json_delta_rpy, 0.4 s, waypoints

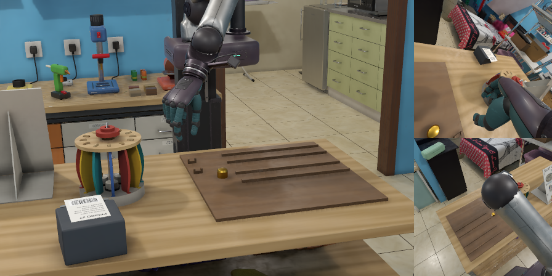R 608 -160 137, 1 0 -100, 65 -76 0, 26, tips 15 19 124, 15 75 125, 6 44 74, -10 41 66, -21 39 60. Base. Camera 1966 -395 561, -93 20 -30, 21 98 -3

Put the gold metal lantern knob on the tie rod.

{"arm": {"position": {"x": -5.8, "y": 89.0, "z": -63.7}, "rotation": {"roll": -0.4, "pitch": 0.7, "yaw": -2.6}, "thumb": {"thumb_x": -0.1, "thumb_y": -0.6, "thumb_z": 0.0}, "index": {"index_x": -0.5, "index_y": 0.6, "index_z": 0.1}, "middle": {"middle_x": -0.2, "middle_y": 0.0, "middle_z": 0.1}, "ring": {"ring_x": -0.1, "ring_y": -0.7, "ring_z": -0.2}, "little": {"little_x": 0.5, "little_y": 0.0, "little_z": 0.4}}}
